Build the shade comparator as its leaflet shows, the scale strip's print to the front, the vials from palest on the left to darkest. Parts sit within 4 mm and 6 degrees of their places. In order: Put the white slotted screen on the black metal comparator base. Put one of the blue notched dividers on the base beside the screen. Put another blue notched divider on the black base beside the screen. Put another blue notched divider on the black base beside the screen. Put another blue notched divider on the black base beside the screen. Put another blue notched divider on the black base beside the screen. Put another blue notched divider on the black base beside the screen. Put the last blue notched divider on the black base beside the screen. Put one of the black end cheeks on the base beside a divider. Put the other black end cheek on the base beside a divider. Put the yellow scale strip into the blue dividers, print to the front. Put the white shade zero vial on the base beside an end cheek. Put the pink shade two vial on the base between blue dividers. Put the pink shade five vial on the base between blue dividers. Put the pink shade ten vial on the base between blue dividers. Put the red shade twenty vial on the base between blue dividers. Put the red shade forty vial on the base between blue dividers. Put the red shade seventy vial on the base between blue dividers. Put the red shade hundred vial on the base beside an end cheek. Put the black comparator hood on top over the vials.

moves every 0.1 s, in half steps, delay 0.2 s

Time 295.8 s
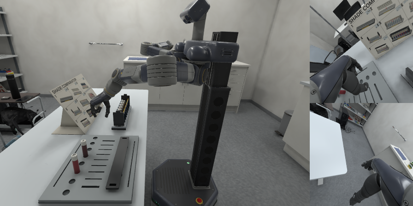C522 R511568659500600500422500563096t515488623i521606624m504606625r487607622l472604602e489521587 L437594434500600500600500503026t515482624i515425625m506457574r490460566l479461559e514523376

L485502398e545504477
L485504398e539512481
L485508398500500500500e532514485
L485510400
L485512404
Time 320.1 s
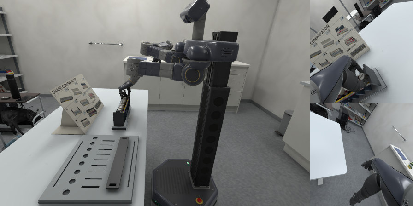C522 R511568660500600500422500563096t515488623i521606624m504606625r487607622l472604602e489521587 L451607541500600502600500502012t515472624i515436625m506455562r490457556l478459551e481536464

Lt501512500m500501506r500501504l500501503
Lm500499507r500502507l501502506
Lt500502500m500500506r500501504l500501504
Lt500498500m500500505r499499503l500500503
Lm500501504r500500502l500500502
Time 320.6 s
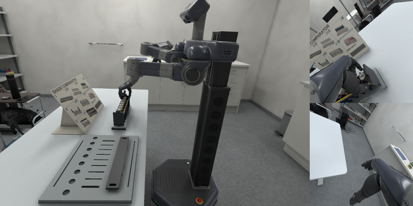C522 R511568660500600500422500563096t515488623i521606624m504606625r487607622l472604602e489521587 L451607541500600502600500502029t515484624i515425625m506456570r490459562l479460556e481536464

L502496498r500500502
L502482498
L502466498r500501501l501500501
L502460498r500501501
L502462498
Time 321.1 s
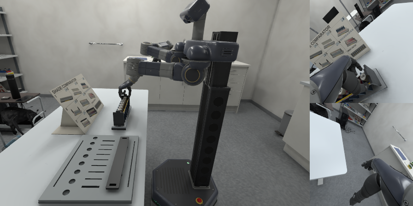C522 R511568660500600500422500563096t515488623i521606624m504606625r487607622l472604602e489521587 L451604541500600502600500503026t516482624i515425625m506457574r490459565l478460559e480535464

L502476498r500500501l500501501
hold
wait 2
Lt499501500i500498500m500500501
Lt499507501i501491501m499499511
Lt499518501i504480501m498486534
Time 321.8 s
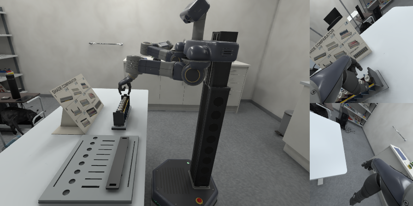C522 R511568660500600500422500563096t515488623i521606624m504606625r487607622l472604602e489521587 L451599541500600502600500502026t516482624i515425625m506457574r490459566l479461560e480533463

Lt500525499i506478500m499463546
Lt501523498i506482499m501443537
Li505488498m502457518
Lt500506499m501473502
Lm500489499
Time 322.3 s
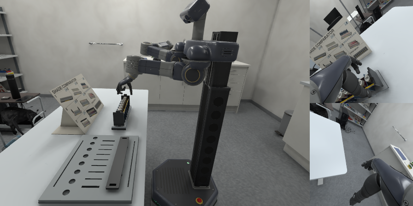C522 R511568660500600500422500563096t515488623i521606624m504606625r487607622l472604602e489521587 L451599541500600502600500502089t515509624i522398625m505412626r490459566l479461560e480533463

hold
hold
L505492480t500492501i500512501m500509499e496488488
L507484460t500485501i500515501m500511499e491480466
L508478440i500512500m500512500e487480448
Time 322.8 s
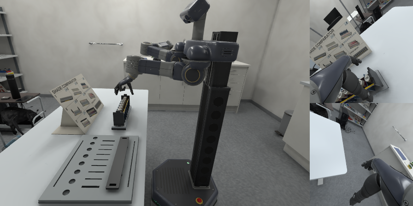C522 R511568660500600500422500563096t515488623i521606624m504606625r487607622l472604602e489521587 L451599541500600502600500502096t515512623i524395624m506395626r490459566l479461560e480531462

L510474426t500495500i500501500m500502500l500500499e488478434
L512476412t500491500i500504500m500506500r500500498l500499498e490478420
L513480402t500497500i500502500m500501500r500501500l500499500e494480410
L513486398t499500500i500502500m500503500l500500501e501482404
L513490398t500503500i500499500r500500501e509482406
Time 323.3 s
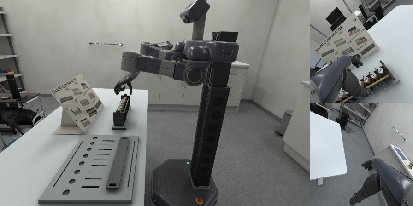C522 R511568660500600500422500563096t515488623i521606624m504606625r487607622l472604602e489521587 L454593522500600502600500502071t515495624i524410625m506408625r490459565l478461559e477525441

L513496398498500500500e517482406
L513502396e523488407
L515508396e529494405
L515512398e537494405
L513514398e544498409
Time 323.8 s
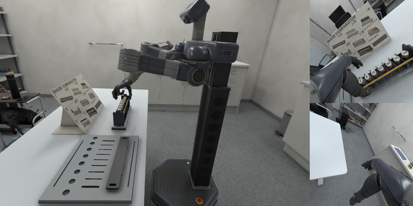C522 R511568660500600500422500563096t515488623i521606624m504606625r487607622l472604602e489521587 L457592493499600501600501503072t515496624i524410625m506409625r490460566l478461560e483521414

L513516398e555496405
L513520398e562498412
L513520398e570498418
L513520398e578496424
L513522398e590516420
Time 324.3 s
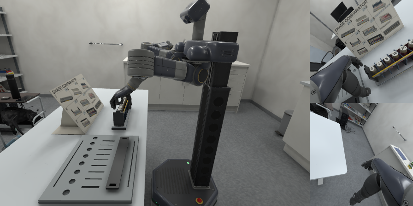C522 R511568660500600500422500563096t515488623i521606624m504606625r487607622l472604602e489521587 L460596465500600501600500502072t515496624i524410625m506409625r490460566l478461560e499520388

L513522398498500500500e598530425
L515522400e598516443
L513522400e599496455
L513524400e597486465
L513526400e587486478
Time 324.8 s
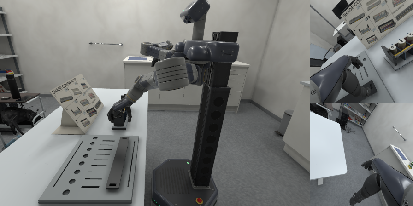C522 R511568659500600500422500563096t515488623i521606624m504606625r487607622l472604602e489521587 L464603437500600500600500502072t515496624i524410625m506409625r490460566l478461560e527523370

L513528400e578486486
L513530404e566488492
L510532412e548488495
L510534428
L507536446
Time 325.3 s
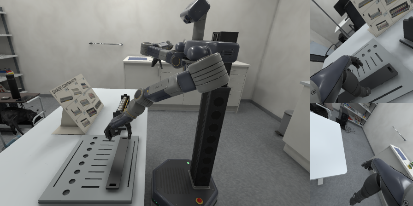C522 R511568659500600500422500563096t515488623i521606624m504606625r487607622l472604602e489521587 L467611410500600500600500502072t515496624i524410625m506409625r490460566l478461560e547519367

L505532468
L502524486
L502514496
hold
hold
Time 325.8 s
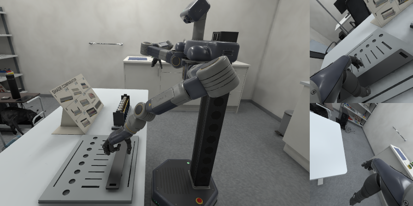C522 R511568659500600500422500563096t515488623i521606624m504606625r487607622l472604602e489521587 L468619400500600500600500502072t515496624i524410625m506409625r490460566l478461560e550524366

hold
L502512500t500495500i500505500m500504500
L504526500m500505500
L504530500t500495500i500505500m500505500
L502522500t500495500i500505500m500505500
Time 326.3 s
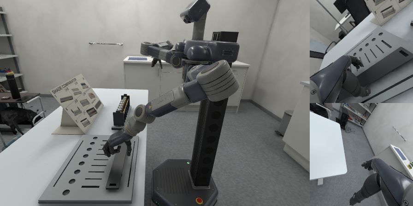C522 R511568659500600500422500563096t515488623i521606624m504606625r487607622l472604602e489521587 L469622400500600500600500502065t515493624i524414625m506413625r490460566l478461560e550527365

L500512500t500495500i500505500m500505500
Lt500496500i500505500m500505500
L502498500t500496500i500505500m500505500
Lt500496500i500505500m500505500
Lt500496500i500505500m500505500
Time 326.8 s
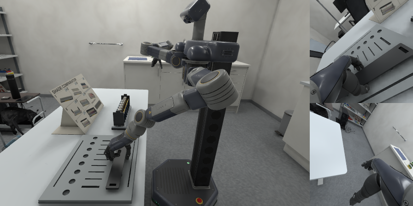C522 R511568659500600500422500563096t515488623i521606624m504606625r487607622l472604602e489521587 L468626400500600500600500502051t515487624i524421625m506420625r490460566l478461560e550531365

Lt500496500i500505500m500505500
Lt500501500i500499500m500505500
Lt500495500i500502500m500501500l501500499
Lt500487498i499505499m500504499r500500497l501500498
Lt501479496i499510498m500507497l501500497
Lt501479496m500508497r500500497
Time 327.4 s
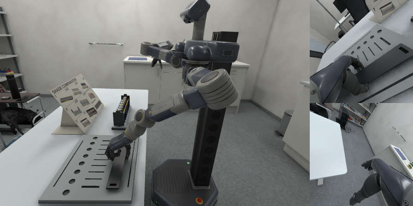C522 R511568659500600500422500563096t515488623i521606624m504606625r487607622l472604602e489521587 L469626400500600500600500502044t515484625i524425625m506425625r490460565l479461559e550531365

Lt501479496i499512498m500511497r500500497l501500497
L502496500r500500497
L502484500r500500497l500500498
L502468500t502479496i499511498m500510498r500500497l500500498
L500448508e490444508
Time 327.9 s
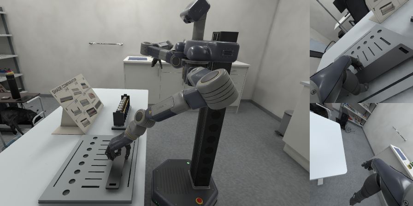C522 R511568659500600500422500563096t515488623i521606624m504606625r487607622l472604602e489521587 L469624400500600500600500502043t515483624i524426625m506425625r491460561l479461555e551530365

L497432520r500499497l500499498e488430512
L495424540e486436514
L492424560e488470508
L492434578r499499499l500499499e484512498
L490446588
